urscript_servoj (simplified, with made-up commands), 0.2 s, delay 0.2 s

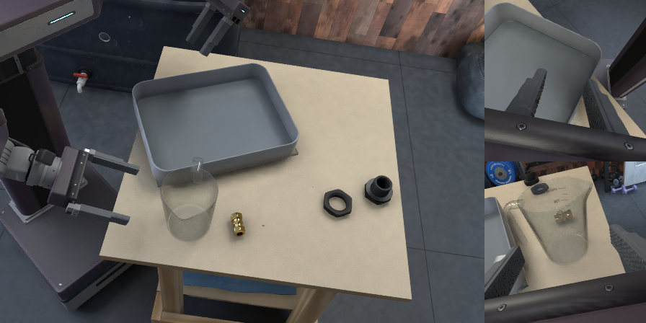R joints -4 83 116 144 83 -12, 474 -4 131, 68 63 -38, 69 -73 0, 110. L joints 59 63 87 21 72 7, 271 372 187, -3 -70 -71, -99 13 -9, 49. Torso joints 895. Camera 938 -251 978, -35 47 -81, 70 70 10
right: servoj([-0.0679, 1.4455, 2.0310, 2.5083, 1.4525, -0.2129])
right: rq_move(0)
left: servoj([1.0371, 1.1015, 1.5154, 0.3592, 1.2568, 0.1259])
left: rq_move(141)
set_torso([0.895])

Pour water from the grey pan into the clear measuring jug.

right: servoj([-0.0678, 1.4456, 2.0315, 2.5081, 1.4534, -0.2133])
left: servoj([0.9444, 1.2267, 1.4537, 0.1856, 1.2010, 0.1015])
